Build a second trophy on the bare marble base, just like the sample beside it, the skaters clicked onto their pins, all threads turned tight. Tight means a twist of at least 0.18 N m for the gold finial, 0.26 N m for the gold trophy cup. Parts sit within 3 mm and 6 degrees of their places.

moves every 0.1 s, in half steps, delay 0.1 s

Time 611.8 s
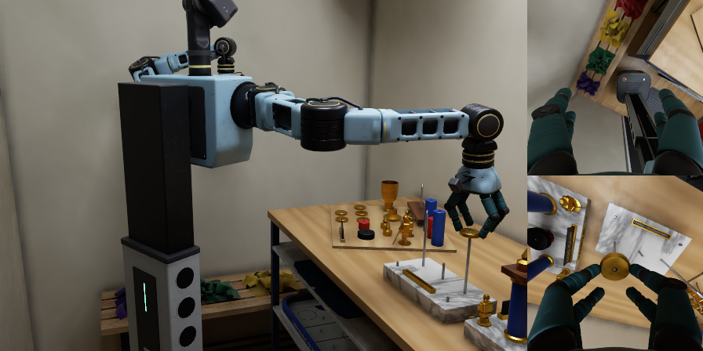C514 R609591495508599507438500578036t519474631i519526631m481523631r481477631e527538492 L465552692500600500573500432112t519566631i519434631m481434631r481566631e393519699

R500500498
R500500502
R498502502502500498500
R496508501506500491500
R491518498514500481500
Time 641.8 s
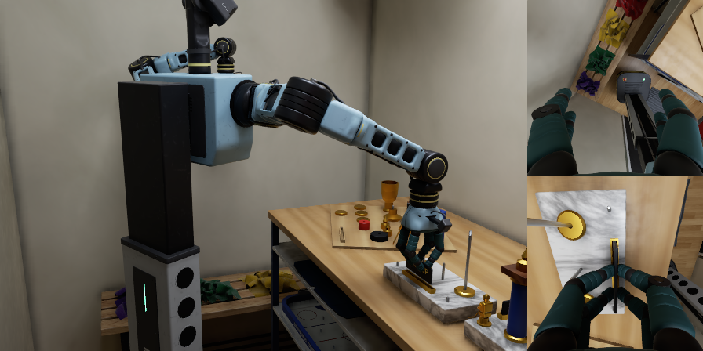C514 R584616506501600500404501472000t518495630i519508630m481507631r481494630e517527489 L465552692500600500573500432112t519566631i519434631m481434631r481566631e392518699

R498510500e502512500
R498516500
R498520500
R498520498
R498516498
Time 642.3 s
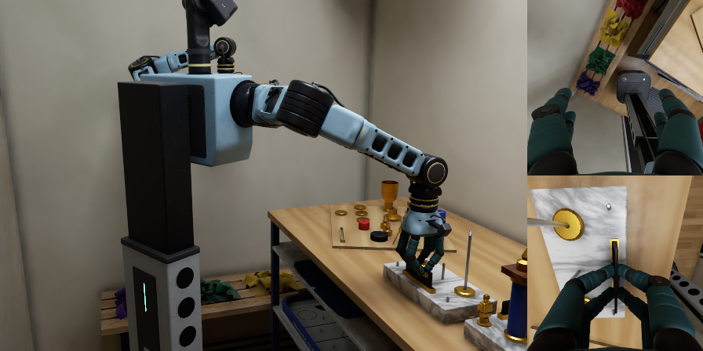C514 R584619506501600500404501472000t518495630i519508630m481507631r481494630e518529489 L465552692500600500573500432112t519566631i519434631m481434631r481566631e392519699

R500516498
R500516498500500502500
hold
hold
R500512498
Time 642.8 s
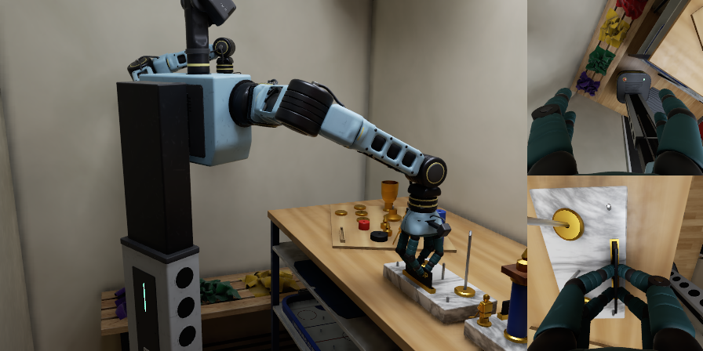C514 R584619506501600499404501472000t518495630i519508630m481507631r481494630e518529489 L465552692500600500573500432112t519566631i519434631m481434631r481566631e392519699

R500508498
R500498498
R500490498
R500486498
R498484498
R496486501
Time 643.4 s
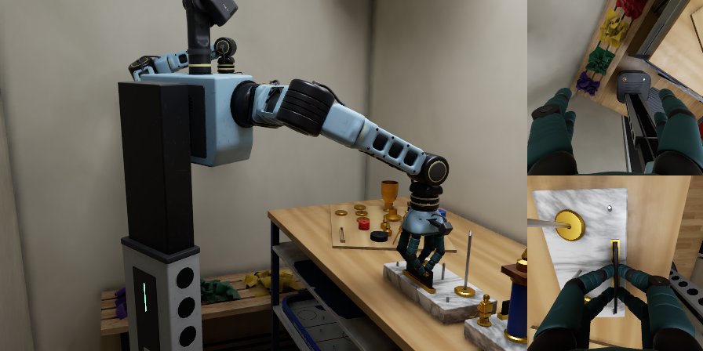C514 R585617505500600500404500472000t518495630i519508630m481507631r481494630e517528489 L466552692500600500573500432112t519566631i519434631m481434631r481566631e392519699

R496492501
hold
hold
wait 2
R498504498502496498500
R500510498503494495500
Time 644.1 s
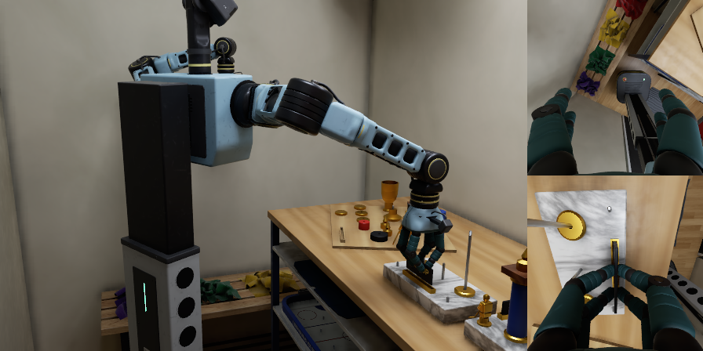C514 R584616506500600500404500472000t518495630i519508630m481507631r481494630e517528489 L465552692500600500573500432112t519566631i519434631m481434631r481566631e392519699

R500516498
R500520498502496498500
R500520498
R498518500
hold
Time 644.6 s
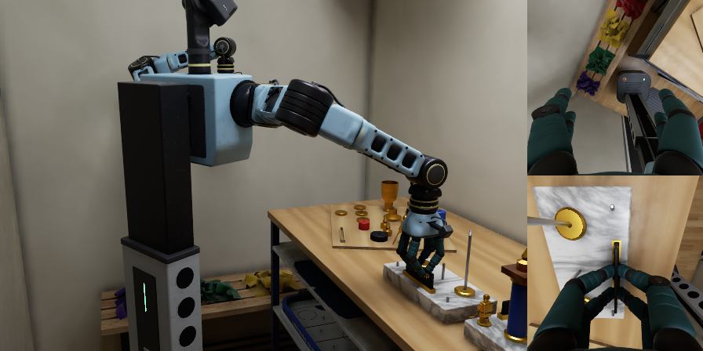C514 R585620505502600501405502469000t518495630i519508630m481507631r481494630e518529489 L465552692500600500573500432112t519566631i519434631m481434631r481566631e392519699

hold
hold
hold
R500502498t500515492i500478488m500477487r500522487
Rt500501500i500501500m500501500r500501500
Rt500498500i500502500m500502500r500498500
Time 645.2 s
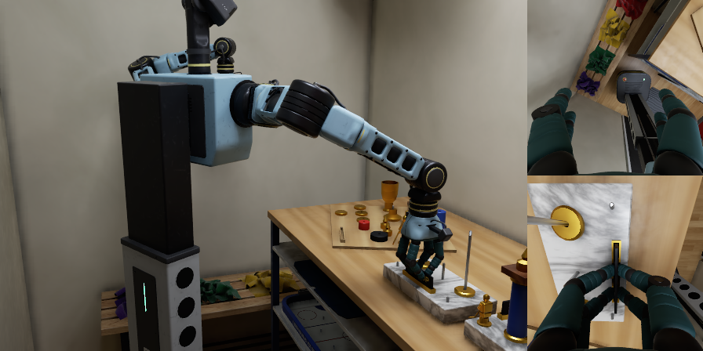C514 R585621505502600501405502469000t518495630i519509631m481508631r481494631e518529489 L465552692500600500573500432112t519566631i519434631m481434631r481566631e392519699

Rt500496500i500504500m500504500r500496500
Rt500491500i500507500m500506500r500492500
Rt500490500i500508500m500507500r500491500
Rt500493500i500504500m500505500r500493500
Ri500501500m500502500r500497500
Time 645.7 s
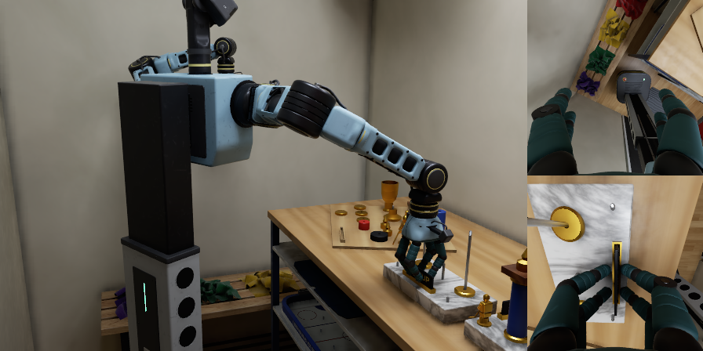C514 R585621505502600501405502469017t518484631i519517631m481516631r481485631e518529489 L465552692500600500573500432112t519566631i519434631m481434631r481566631e392519699

R498490500i500499500
R498478500
R497452505500498500500e481496496
R493426514500496500500
R487402535500490498500
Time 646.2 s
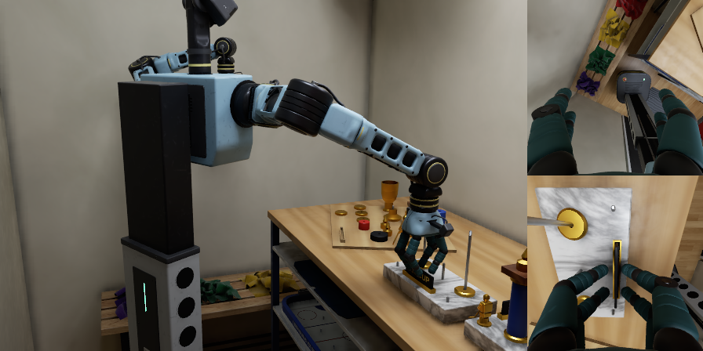C514 R585617506502600501405502468017t518484630i519516631m481516631r481484631e517529489 L465552692500600500573500432112t519566631i519434631m481434631r481566631e392519699

R477390560498482498500
R471384588496472499500e475474499
R466384615494464499500e492478502
R472398634494458499500t500491500i500509500m500509500r500491500e522490506
R482420644494454499500e555500511
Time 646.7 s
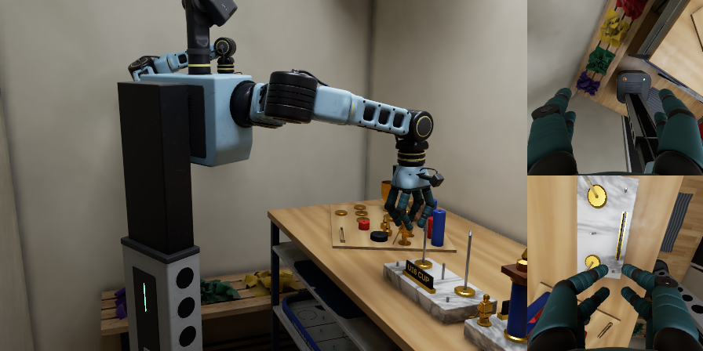C514 R580592524504600498413503451019t518482631i519517631m481517631r481483631e512523489 L465552692500600500573500432112t519566631i519434631m481434631r481566631e393519699

R500448649494454499500t500493501
R517474654495452497500
R534490654495452497500
R546498656497452496500
R554500656497454496500
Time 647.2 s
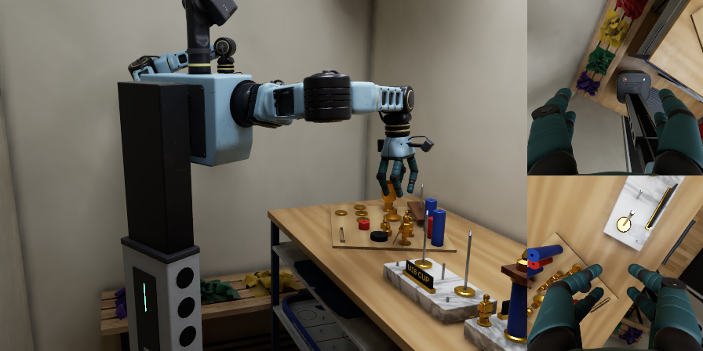C514 R584585555506600495434501425034t518475631i519525631m481525631r481475631e535526497 L465552692500600500573500432112t519566631i519434631m481434631r481566631e392519699

R558504656497454495500
R558520656496454493500
R556542656498454492500
R550570655498454492500
R543592652498454492500
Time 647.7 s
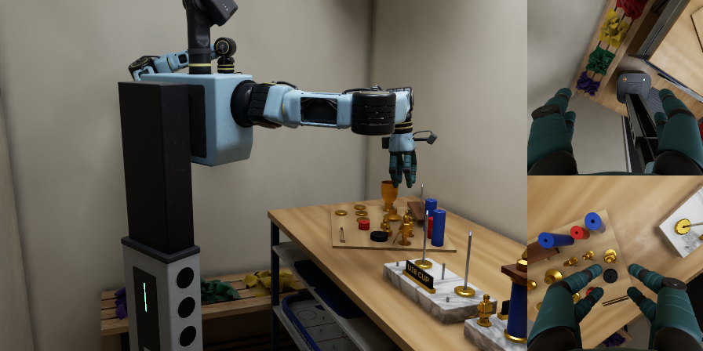C514 R597591587511599495462500407034t518475631i519525631m481525631r481475631e560536520 L465552692500600500573500432112t519566631i519434631m481434631r481566631e392519699

R533604640498456492500e552552624
R523608624500462492500e535548611
R515592595502470491500
R509570565502478491500
R506544538501486494500
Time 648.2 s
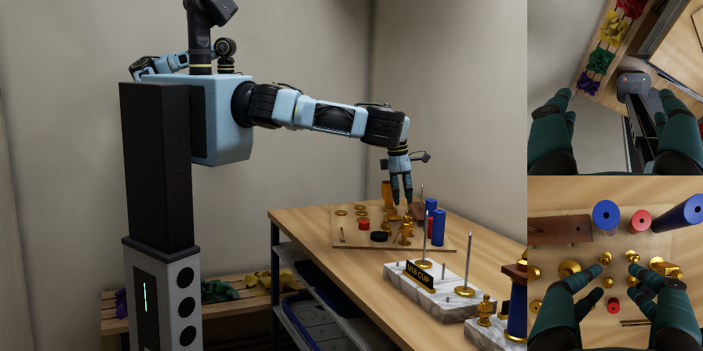C514 R602611612516599497487500401034t518475631i519525631m481525631r481475631e568546541 L465552692500600500573500432112t519566631i519434631m481434631r481566631e392519699

R504524518
hold
R500502500
hold
hold
hold
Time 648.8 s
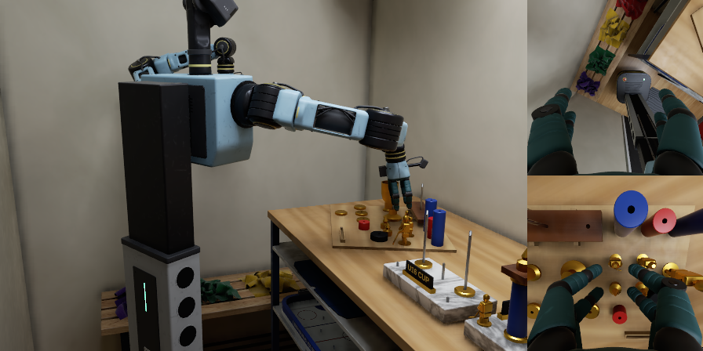C514 R603614614517598498490500401034t518475631i519525631m481525631r481475631e568548544 L465552692500600500573500432112t519566631i519434631m481434631r481566631e392519699

hold
R499498496
hold
hold
R498498498
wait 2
R498504500
R498512500502502500500
R498524500
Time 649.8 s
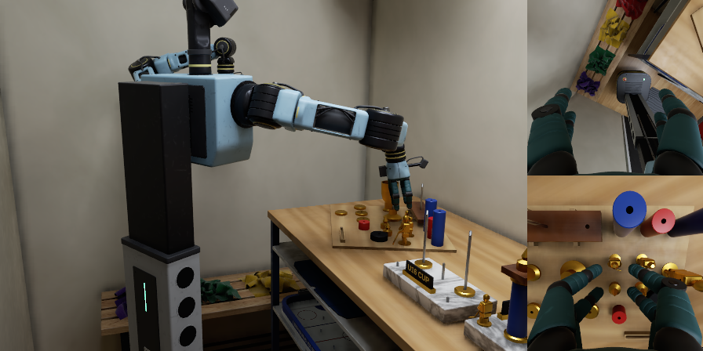C514 R603615614517598498490500401034t518475631i519525631m481525631r481475631e568548544 L465552692500600500573500432112t519566631i519434631m481434631r481566631e392519699

R498534498
R498540498500500500500
R498542498
R498534498
R498526498
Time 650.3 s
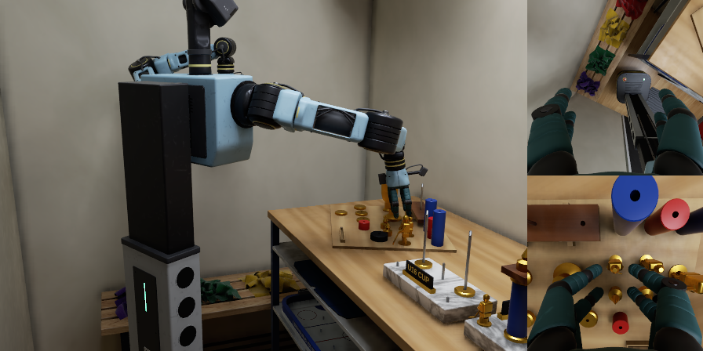C514 R603622614517599498489500401034t518475631i519525631m481525631r481475631e567550545 L465552692500600500573500432112t519566631i519434631m481434631r481566631e392519699

hold
hold
hold
Rt500506500i500496500m500495500r500504500
hold
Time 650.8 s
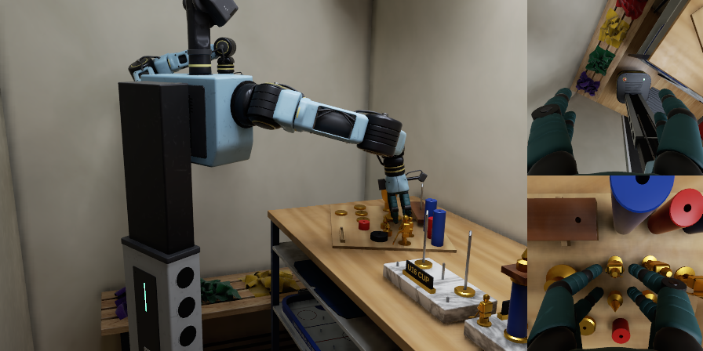C514 R603625614517598498489500401033t518476632i519525631m481525631r481476631e567551545 L465552692500600500573500432112t519566631i519434631m481434631r481566631e392519699

Rt500506500i500496500m500495500r500504500
Rt500506499i500496500m500495500r500504500
Rt500506499i500496500m500495500r500504500
Rt500506500i500496500m500495500r500504500
Rt501500500i500501500m500495500r500504500
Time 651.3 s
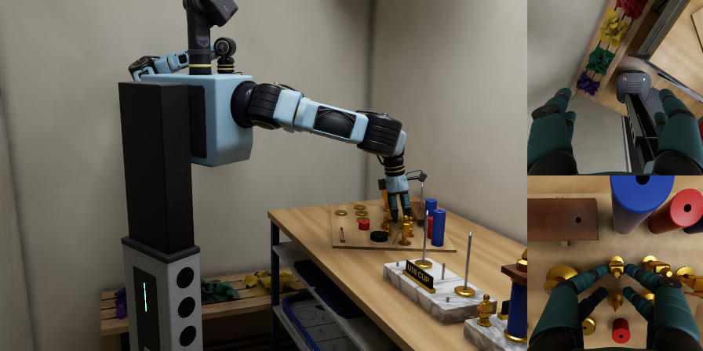C514 R603625614517598498489500401019t518485631i519520631m481517631r481482631e567551545 L465552692500600500573500432112t519566631i519434631m481434631r481566631e392519699

Rm500495500r500504500
Rm500495500r500504501
Rm500495500r500504500
Rm500495500r500505500
Rm500495500r500505500
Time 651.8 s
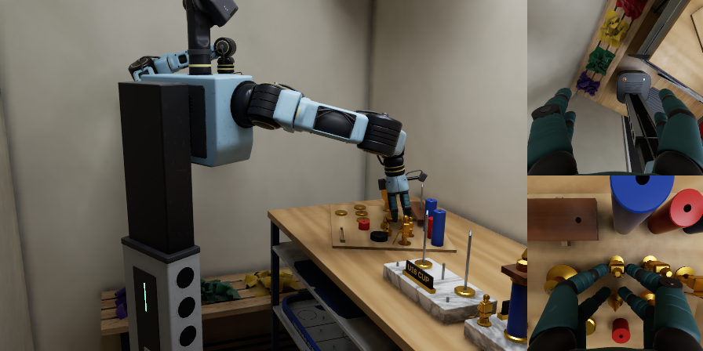C514 R603625614517598498489500401022t519484631i519521631m481510631r481487631e567551545 L465552692500600500573500432112t519566631i519434631m481434631r481566631e392519699

Rm500495500r500505500
Rm500495500r500505500
Rr500505500
Rt499501500i500499500r500501500
Rt499516493i500476490m500478486r500522487
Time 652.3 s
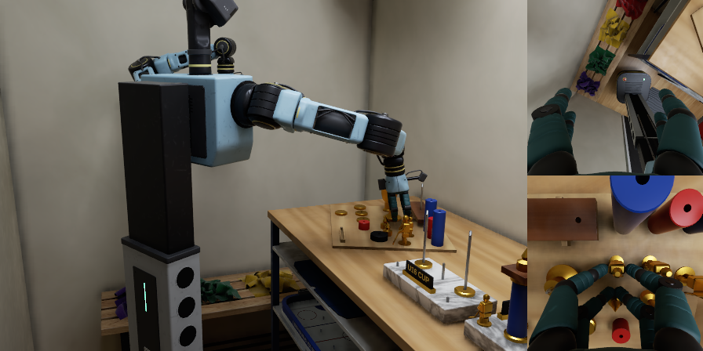C514 R603625614517598498489500401021t519484631i519521631m481506632r481492632e567551545 L465552692500600500573500432112t519566631i519434631m481434631r481566631e392519699

Rt500505500i500495500m500498499r500504499
Rt500505498i500492497m500490495r500510495
Rt500519490i500470485m500470479r500530480
Rt500532479i500453465m500456458r500544459
Rt500534475i500450457m500454449r500546450
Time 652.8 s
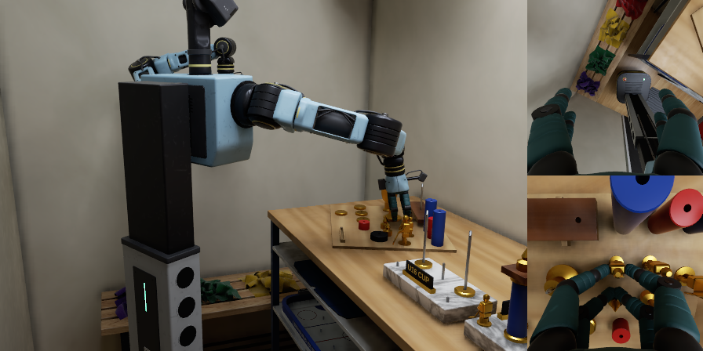C514 R603625614517598498489500401015t518488630i519519631m481504631r481494631e567551545 L465552692500600500573500432112t519566631i519434631m481434631r481566631e392519699

Rt500533477r500546451
Rm500455450
Rt500531478
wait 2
R498484498
R498464498
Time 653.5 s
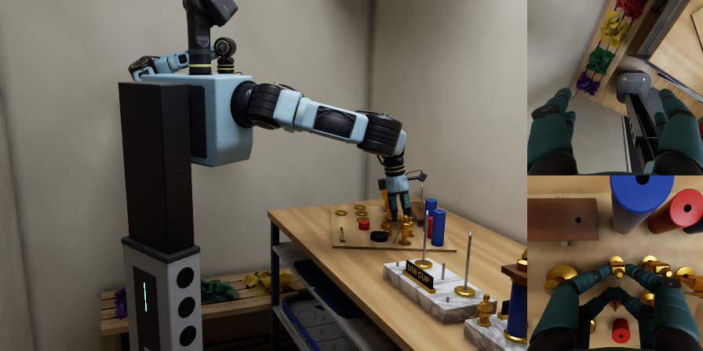C514 R603624614517598498489500401014t518489629i519519631m481503630r481494630e567551545 L465552692500600500573500432112t519566631i519434631m481434631r481566631e392519699

R498432492
R496408480500498500500
R495396454500496500500
R491396428500494500500
R486404393498492500500
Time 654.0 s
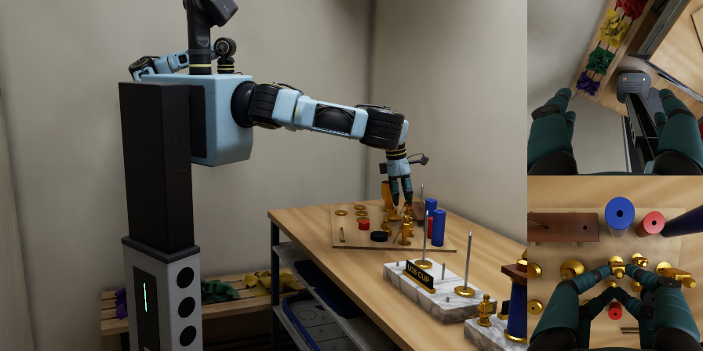C514 R603609610518598499490501400014t518489629i519519631m481503630r481494630e567546540 L465552692500600500573500432112t519566631i519434631m481434631r481566631e392519699

R483412365498488500500
R480418343498486500500
R481418335498486500500
R478418331496486501500
R478418331496486501500
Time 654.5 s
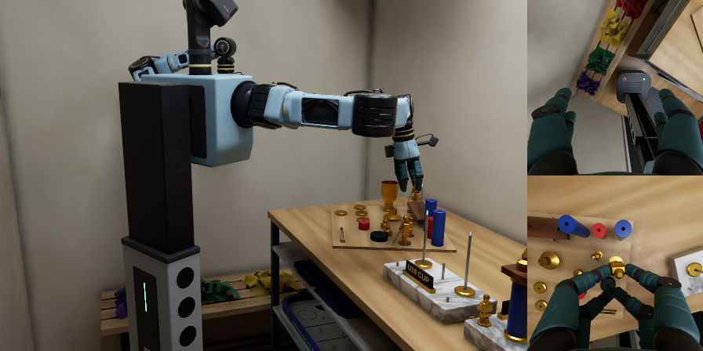C514 R600591582519598500499500400014t518489629i519519631m481503630r481494630e557535515 L465552692500600500573500432112t519566631i519434631m481434631r481566631e392519699

R478422331496486501500e380454400
R478426331498484500500t501531479i500450456e375466415
R478442331498484500500e373478430
R478464331498484500500e374484444
R478498331498486500500e381492457
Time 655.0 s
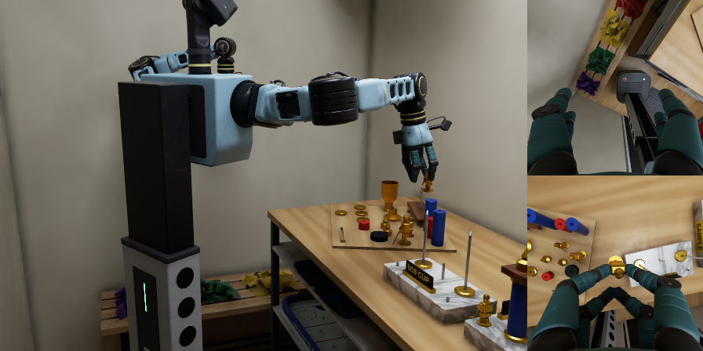C514 R595576544519598501511499401014t519489629i519519631m481503630r481494630e527525493 L465552692500600500573500432112t519566631i519434631m481434631r481566631e392519699

R480530331498486498500e387500468
R480566331498486498500e404506479
R478594331496486499500e415514485
R478612331496486499500e437522490
R479618335498486498500e454530493
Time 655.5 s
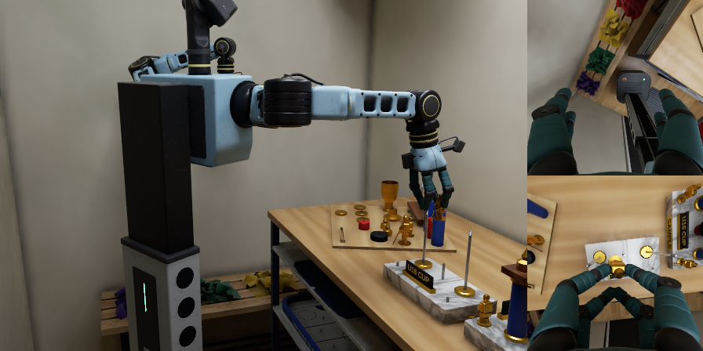C514 R591589509520598502521498402014t520489629i519519631m481503630r481494630e507527488 L465552692500600500573500432112t519566631i519434631m481434631r481566631e392519699

R480618351498488498500e471534496
R482612371498490498500e487540497
R485590405498492498500
R489564437
R493536467
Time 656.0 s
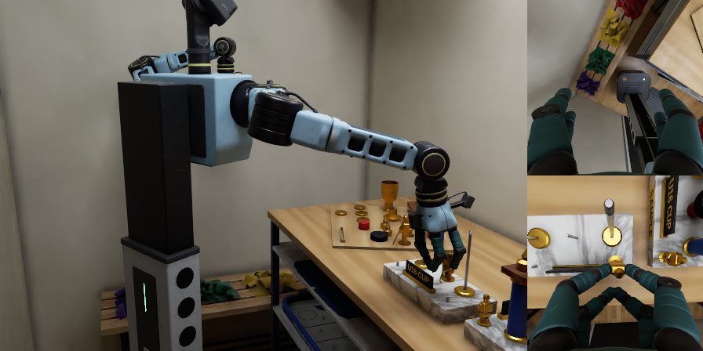C514 R588609485520598504528498404014t520489629i519519631m481503630r481494630e504533487 L465552691500600500573500432112t519566631i519434631m481434631r481566631e392519699

hold
Rt499531480i500450455
hold
hold
hold
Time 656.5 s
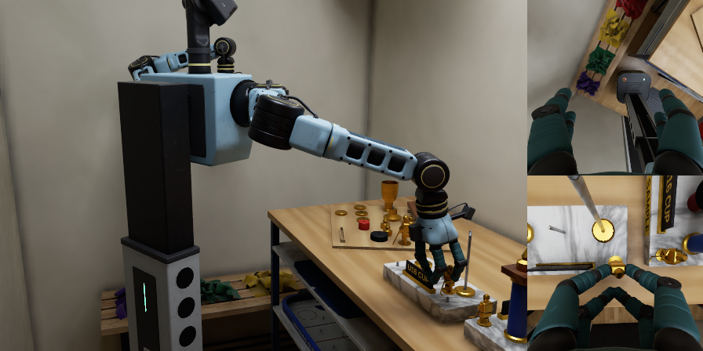C514 R588612482520598503528497404014t519489629i519519630m481503630r481494630e504535487 L465552692500600500573500432112t519566631i519434631m481434631r481566631e392518699

hold
R498498502
hold
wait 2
R498504500496498501500
R498508500492496502500
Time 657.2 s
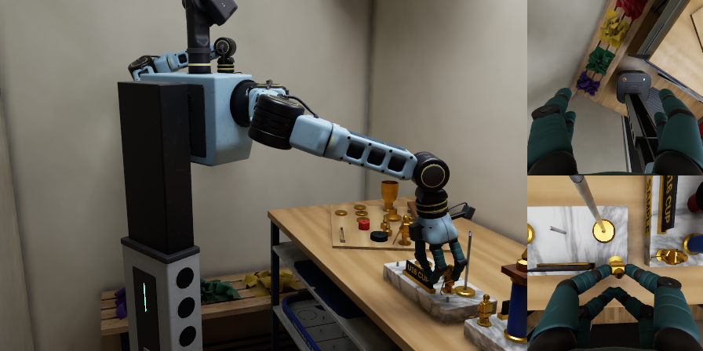C514 R588613483520598503528497404014t519489629i519519630m481503630r481494630e504535487 L465552692500600500573500432112t519566631i519434631m481434631r481566631e392518699

R498514502491496504500
R498518502493498504500
R498518502
R498516500498500500500
hold
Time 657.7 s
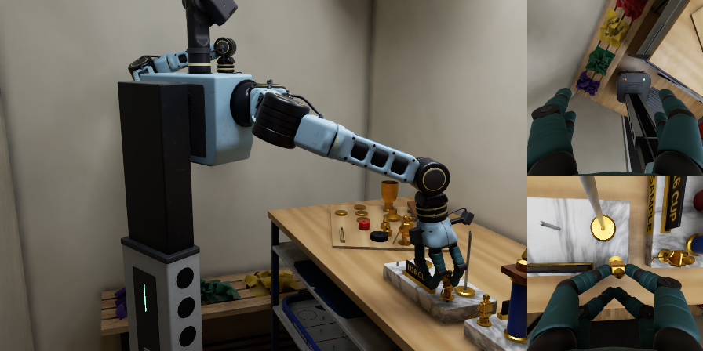C514 R588616483518598498530493405014t519488629i519519630m481503630r481494630e506534487 L465552692500600500573500432112t519566631i519434631m481434631r481566631e392518699

R498504500
hold
hold
R498504500
R498510500
R498518500t500530481i500450454
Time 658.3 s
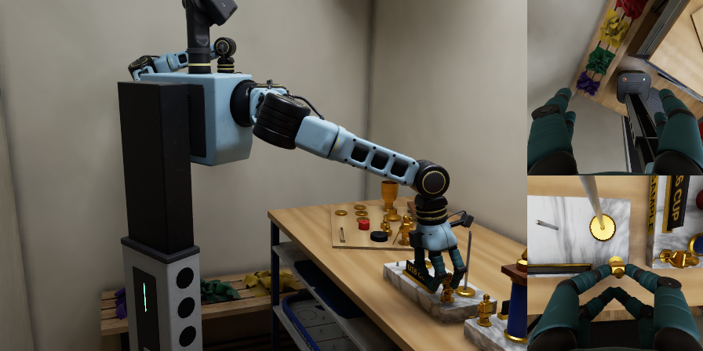C514 R588617483518598498530493405014t519488629i519519630m481503630r481494630e507535487 L465552692500600500573500432112t519566631i519434631m481434631r481566631e392518699

R498522500
R498526500
R500532500
Rt500532477i500451459
R500524500
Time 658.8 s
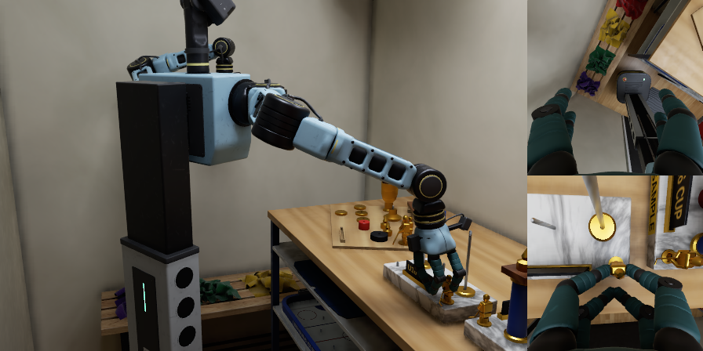C514 R588619483521598498530492405014t519490628i519520630m481503630r481494630e507535487 L464552692500600500573500432112t519566631i519434631m481434631r481566631e392518699

R500514498e500508500
R502500498
R502494498
R500490498
R500490498
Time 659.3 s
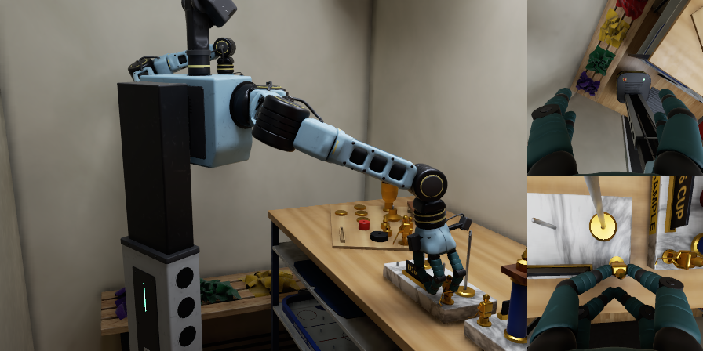C514 R588619483519598498530493405014t519490628i519521630m481503630r481494630e507535487 L465552692500600500573500432112t519566631i519434631m481434631r481566631e393519699

hold
hold
hold
R500496498
R500498498t500525485i500457473m500461465r500539466
R500498498500500498500t500509496i500483494m500484491r500516491
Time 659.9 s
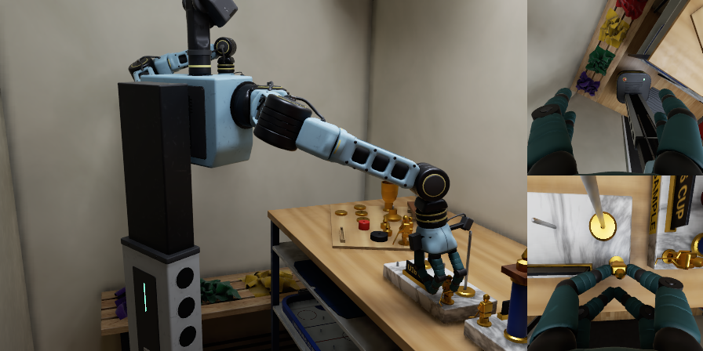C514 R588619483518598498530493405014t519490628i519520630m481503630r481494630e507535487 L465552692500600500573500432112t519566631i519434631m481434631r481566631e393519699

Rt500499500i500501500m500501500r500499500
Rt500497500i500503500m500503500r500497500
Rt500496500i500505500m500505500r500495500
R498500500t500488501i500510500m500518500r500485500
Rt500486502i500508500
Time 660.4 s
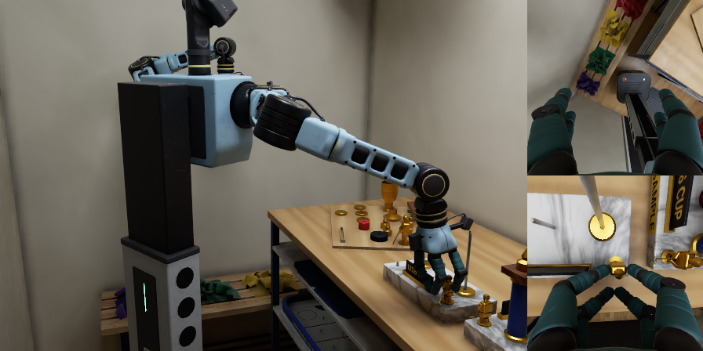C514 R588618483518598498530493405026t519483629i519525631m481510631r481488631e507535487 L465552692500600500573500432112t519566631i519434631m481434631r481566631e393519699

Rt500490502i500502500r500488500
Rt500498502i500496501
Ri500494501m500503500
hold
Rr500499500
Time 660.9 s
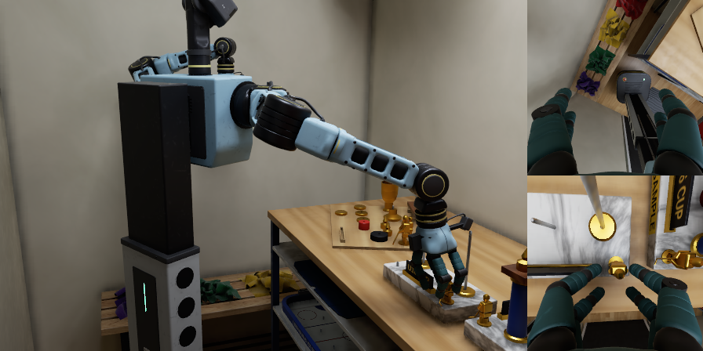C514 R588619483518598498530493405033t519475631i519525631m481523631r481477631e507535487 L465552692500600500573500432112t519566631i519434631m481434631r481566631e393519699

R498496500i500499500
R498484500
R498466502
R500436512497502507500
R503410526497502513500e511466502
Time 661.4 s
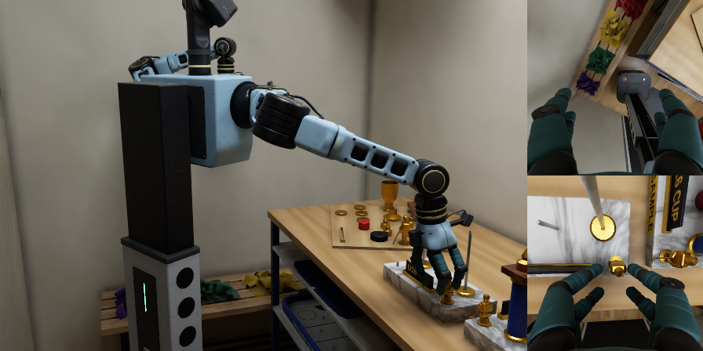C514 R588614483518598498530493405032t519476631i519524631m481524631r481476631e506533487 L465552692500600500573500432112t519566631i519434631m481434631r481566631e393519699

R507390556493506526500e538456507
R511384585491510537500e568460513
R516384617489514547500e605466524
R521392641488518553500t500499500i500501500m500501500r500499500
R522416657491520547500
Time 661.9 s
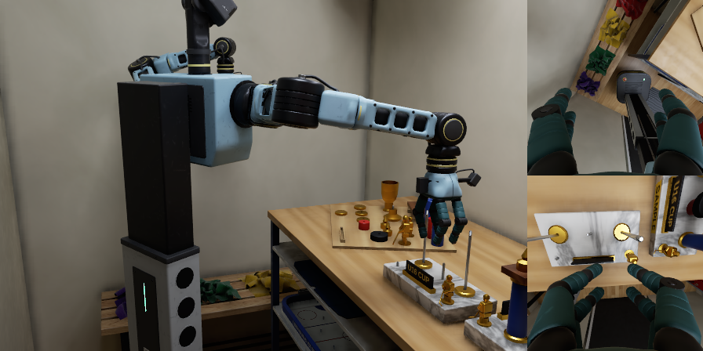C514 R590591501493599492525494403032t519476631i519524631m481524631r481476631e520525490 L465552692500600500573500432112t519566631i519434631m481434631r481566631e392519699

R521442661495522538500
R517468664500522522500m500501500
R515484662502522512500
R515494662503522504500
R514500660504522501500
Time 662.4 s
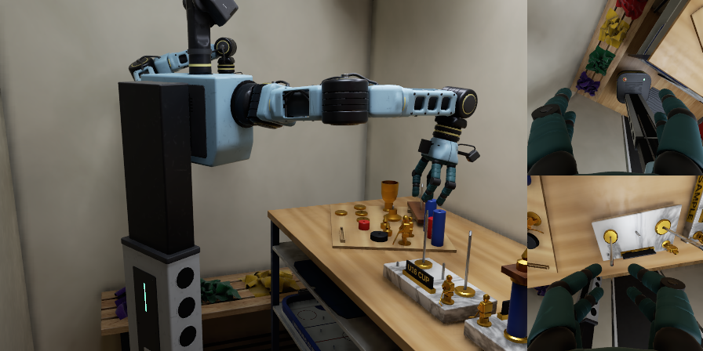C514 R594583534475596493511495401034t519475631i519525631m481525631r481475631e541528500 L465552692500600500573500432112t519566631i519434631m481434631r481566631e392519699

R515502662504522499500
R515508662504522499500
R517526662504522499500
R516550660504522499500
R516578660506522499500
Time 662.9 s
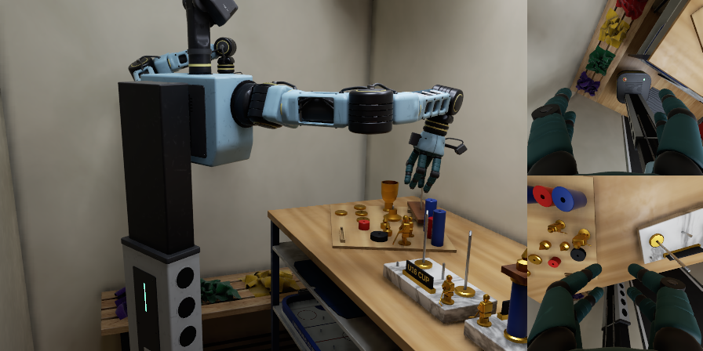C514 R598587567474596498495497400034t519475631i519525631m481525631r481475631e557534516 L465552692500600500573500432112t519566631i519434631m481434631r481566631e392519699

R515600656506520499500e556546603
R514610640506518499500e545542601
R510606620504516497500e534542595
R508586588504512497500
R504562558501510496500
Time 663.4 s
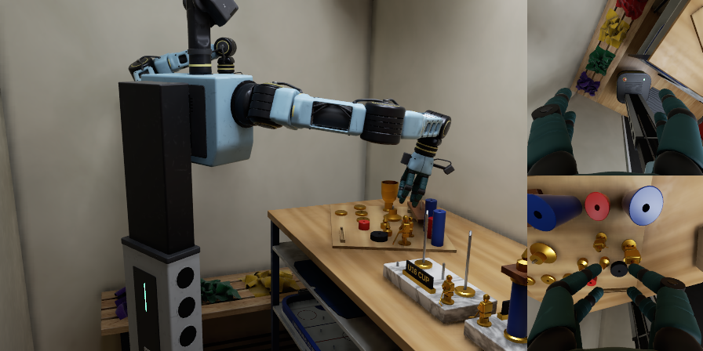C514 R601608596473596504483499402034t519475631i519525631m481525631r481475631e566544536 L465552692500600500573500432112t519566631i519434631m481434631r481566631e392519699

R502534530
hold
R500504502502500498500
R500500498
hold
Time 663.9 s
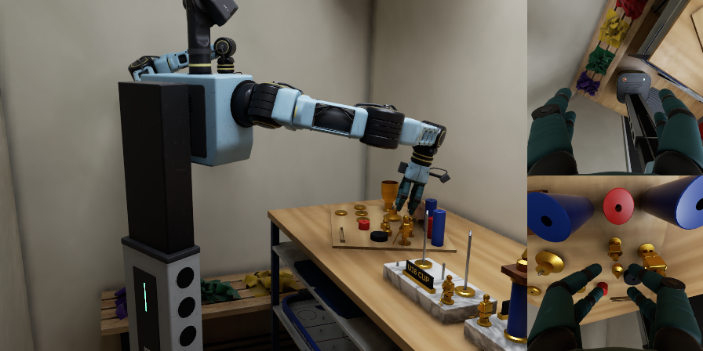C514 R602612600475597505480500402034t519475631i519525631m481525631r481475631e567546539 L465552692500600500573500432112t519566631i519434631m481434631r481566631e392519699

hold
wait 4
R498504498500502500500
R500512498500504500500
R498524498
R498534498
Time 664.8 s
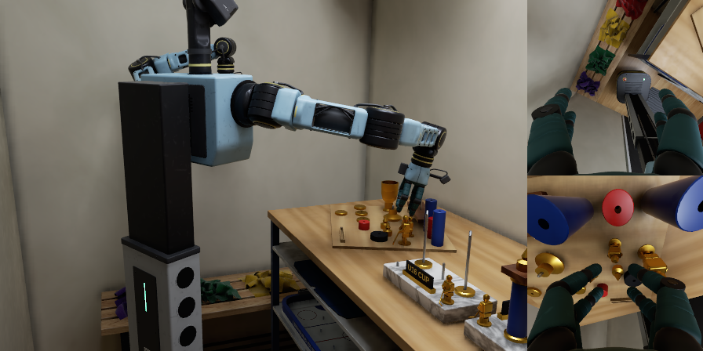C514 R602614599475597505479500402034t519475631i519525631m481525631r481475631e567546539 L465552692500600500573500432112t519566631i519434631m481434631r481566631e392519699

R498540498
R498540498502500500500
R498534498
R498526498
hold
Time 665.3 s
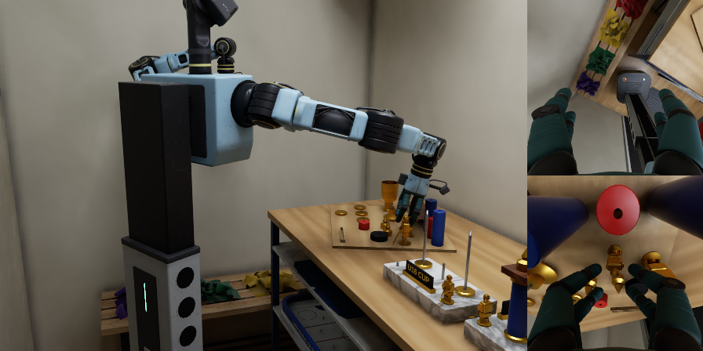C514 R602622599474597506479500402034t519475631i519525631m481525631r481475631e567549540 L465552692500600500573500432112t519566631i519434631m481434631r481566631e392519699

hold
hold
Rt500506500i500494500m500495500r500505500
hold
Rm500495500r500505500
Rt500506500i500494500m500495500r500505500
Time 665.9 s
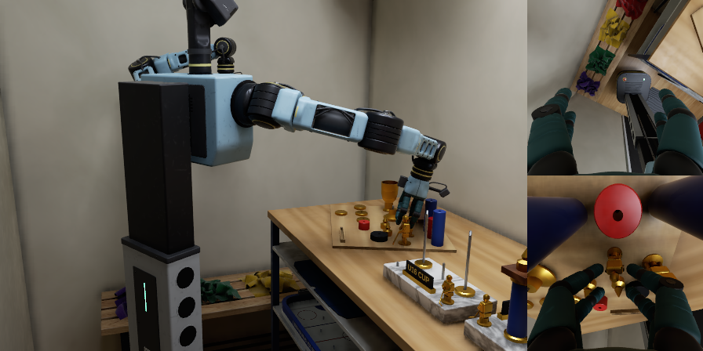C514 R602623599475597506479500402025t519480631i519521631m481521631r481479631e567549541 L465552692500600500573500432112t519566631i519434631m481434631r481566631e392519699

Rt500506500i500494500m500495500r500505500
Rt500506500i500494500m500495500r500505500
Rt500500499i500499499m500495500r500505500
Rm500495500r500505500
Rm500495500r500505500
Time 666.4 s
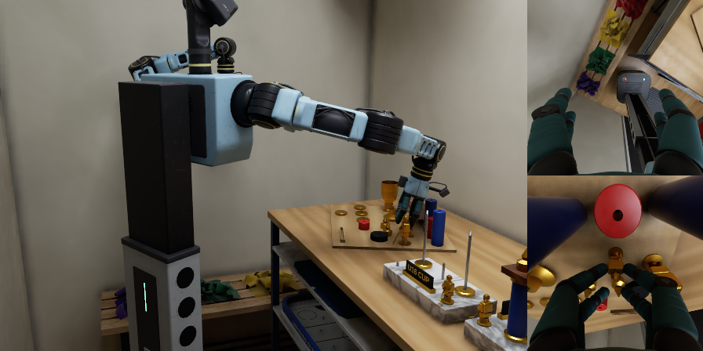C514 R602622599475597506479500402020t519483632i519519632m481515631r481485631e567549541 L465552692500600500573500432112t519566631i519434631m481434631r481566631e392519699

Rm500495500r500505500
Rm500495500r500505500
Ri500499500m500495500r500505500
Rm500495500r500505500
Rm500497500r500503500
